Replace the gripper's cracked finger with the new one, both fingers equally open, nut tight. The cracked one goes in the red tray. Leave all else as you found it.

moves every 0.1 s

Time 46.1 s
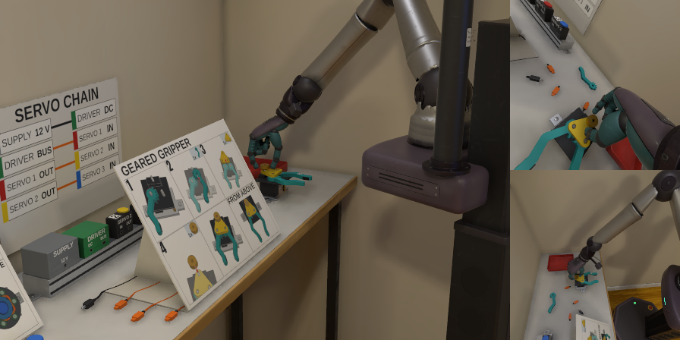C517 R506641715500600499402501519018t515524624i515570625m507543569r490541560l478540555e585522690

R502499500501571500500m500500502r500500504l501498503e443472456
R502499500501570500500m500500502r500501503l501499503
R502498501502570499500m500500502r500500502e433486451
R502498501502570499500r500500502
R502498500501570499500l500501501
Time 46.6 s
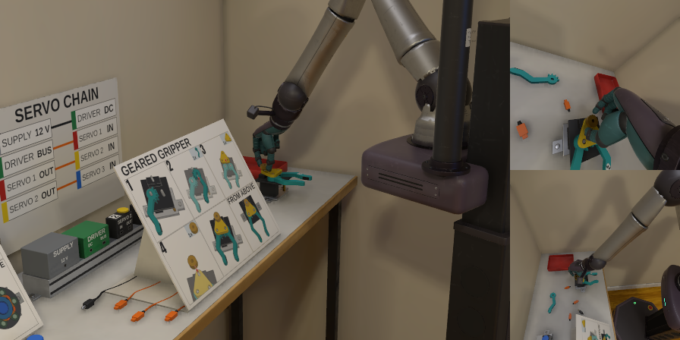C517 R506641716499600500459500591018t515523624i515571625m506543573r490541565l479538558e563514673

R502500498500571499500r500499501
R502500496500571498500r500499501
R501501495499571498500
R501500496499571499500
R500500497499571499500
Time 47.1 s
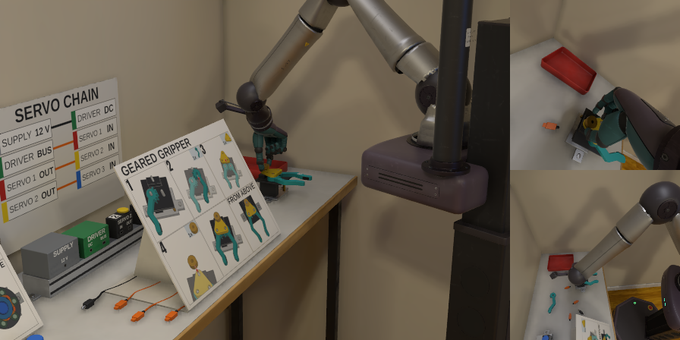C517 R507641716499600501553500585019t515523624i515571625m506543574r490540566l479539559e549522671

R500500497499571500500
R499500497499571500500
R500500498499570500500
R500500499499562500500
R500500499499551500500e501535522
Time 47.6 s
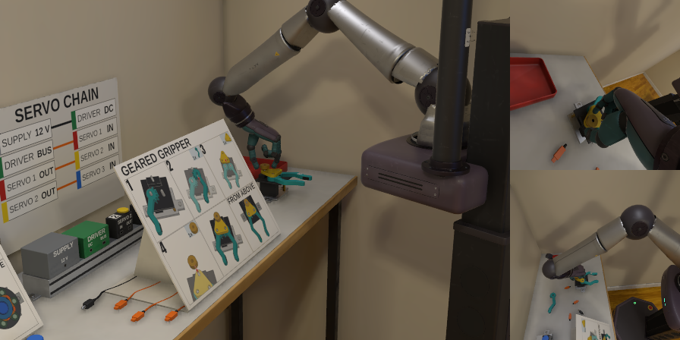C517 R506641715500600501600500506019t515523624i515571625m506543574r490540566l479539559e543538678

R500499499499533500500
R500499500500518500500
R501499500
R501500500500502500500
R501500500
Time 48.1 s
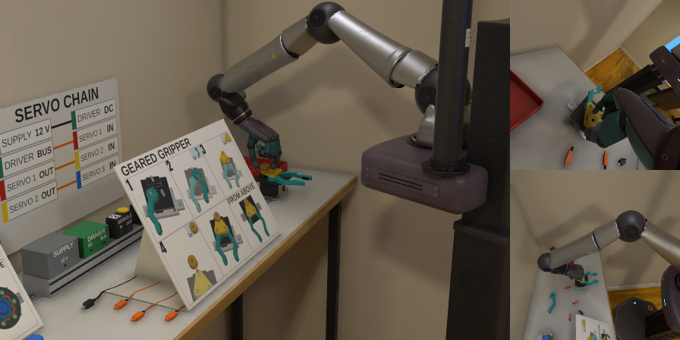C517 R506641715500600500597500476019t515523624i515571625m506543574r490540566l479539559e544544682

hold
hold
Rt500505500i500496500
hold
Rt500505500i500496500
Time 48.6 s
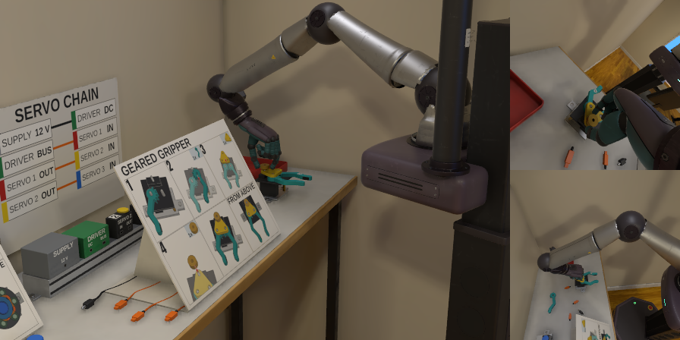C517 R506641715500600500597500476013t515527624i515567625m506543574r490540566l479539559e544544682

Rt500504500i500495500
Rt500499500
Rt500499500i500498500
Rt501506498i501495498r500500499
Rt501514496i502488496m500500497r500500497l500500498
Rt501518495i502484495l501500497
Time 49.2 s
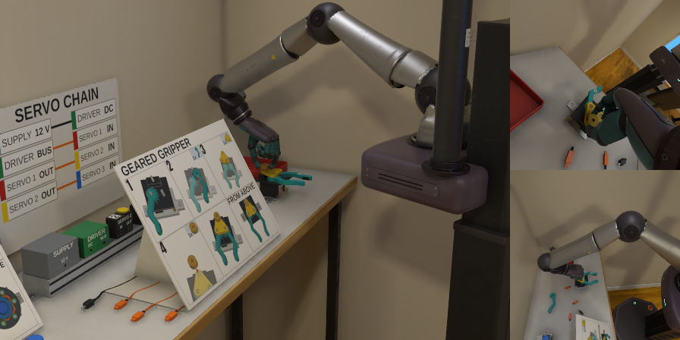C517 R506641715500600500597500476010t515529624i516564625m506543572r490540564l478539558e544544682

Rm500500497r500500497
R501499499500495500500t501513496i502487496m500500497r500500497l501501498
R501499499500484500500t500508498i501492498m500500497r500500497l501500498
R501499499500469500500t501506499i501494499m500500497r500500497l500500498
R501499499500453500500m500500497r500500497l500500498
